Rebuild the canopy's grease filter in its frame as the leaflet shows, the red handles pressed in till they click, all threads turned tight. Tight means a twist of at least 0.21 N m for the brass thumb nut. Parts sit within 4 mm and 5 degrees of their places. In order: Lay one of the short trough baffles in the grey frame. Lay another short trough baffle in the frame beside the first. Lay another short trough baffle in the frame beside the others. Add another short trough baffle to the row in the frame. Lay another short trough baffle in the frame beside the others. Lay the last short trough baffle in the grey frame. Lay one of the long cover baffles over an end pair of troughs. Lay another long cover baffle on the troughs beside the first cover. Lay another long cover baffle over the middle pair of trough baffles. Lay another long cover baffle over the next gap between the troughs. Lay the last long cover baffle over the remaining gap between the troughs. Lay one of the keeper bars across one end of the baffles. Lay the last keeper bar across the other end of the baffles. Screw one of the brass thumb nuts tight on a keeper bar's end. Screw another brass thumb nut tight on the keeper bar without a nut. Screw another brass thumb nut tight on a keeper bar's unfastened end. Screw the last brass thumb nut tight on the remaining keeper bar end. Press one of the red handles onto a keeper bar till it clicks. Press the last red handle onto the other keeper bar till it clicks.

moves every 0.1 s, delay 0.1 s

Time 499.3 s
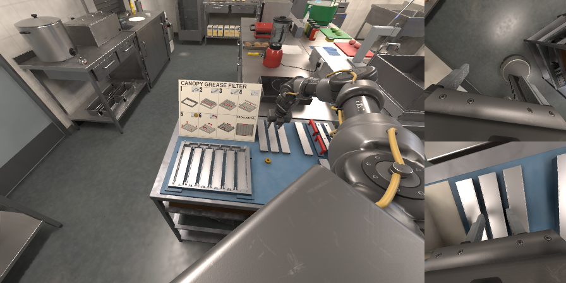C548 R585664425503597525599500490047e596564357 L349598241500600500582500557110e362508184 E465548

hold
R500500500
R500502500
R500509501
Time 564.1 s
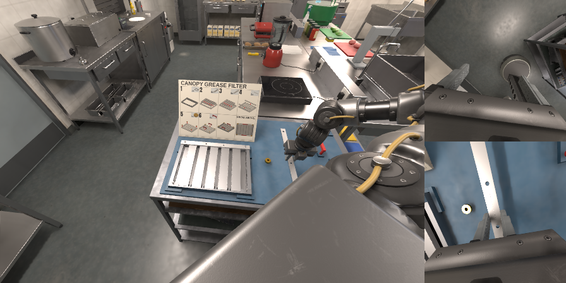C548 R585658365503598521599500488023e629555327 L349598241500600500582500557110e362508184 E465548

R445499482
R446499482e460518541
R445500482
R446499482
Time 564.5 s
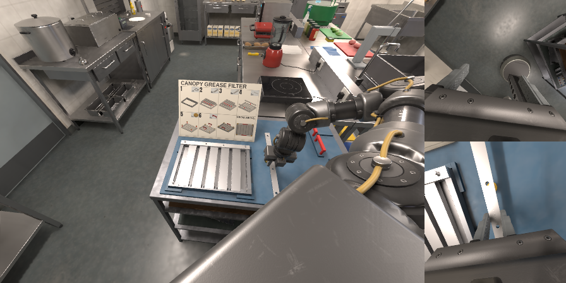C548 R563658357502598521599500489023e616562342 L349598241500600500582500557110e362508184 E465548

R447500481e434512543
R452500484e433501539
R461499487500499500500e438492530
R472499489500496500500e453490520
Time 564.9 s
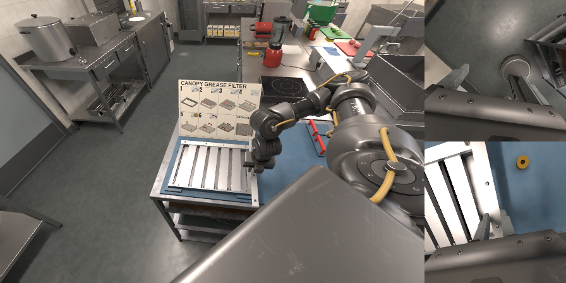C548 R544658351502598521599500489023e590567359 L349598241500600500582500557110e362508184 E465548

R482499493500491500500e471490511
R486500495500487500500e482493507
R486500495500483500500e487498504
R484500494500481500500e489502503
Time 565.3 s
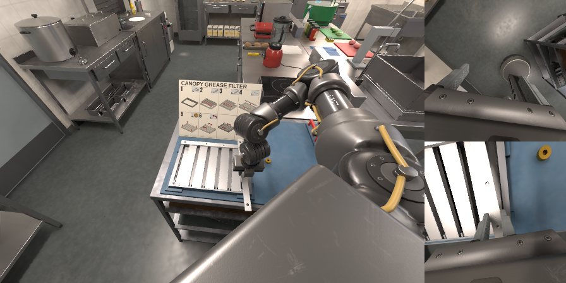C548 R532658347500598521600500500023e576563366 L349599241500600500582500557110e362508184 E465548

R482499494500481500500e489502503
R482499494500481500500
R483499493500481500500
R485499494500481501500
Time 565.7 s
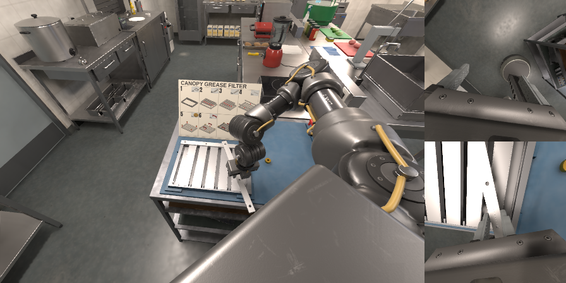C548 R526658345495598520597500524023e571564367 L349598241500600500582500557110e362508184 E465548

R486499494500481501500
R486499495500481500500
R486500495500481500500
R486500495500481500500
